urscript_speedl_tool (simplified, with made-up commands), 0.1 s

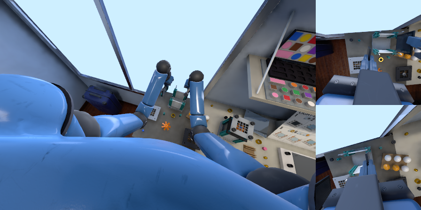R 245 680 471, 11 96 26, 92 0 -40, 5. L 65 622 482, 15 96 25, 84 1 -55, 5. Base. Camera 935, 0 89 45, 100 0 0

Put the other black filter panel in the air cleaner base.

right: speedl(in_tool([-0.006, -0.001, 0.031, 0.00, 0.00, 0.00]), a=5)
right: rq_move(255)
left: speedl(in_tool([0.000, 0.000, 0.000, 0.00, 0.00, 0.00]), a=5)
left: rq_move(255)
set_base([0.000, 0.000, 0.00])
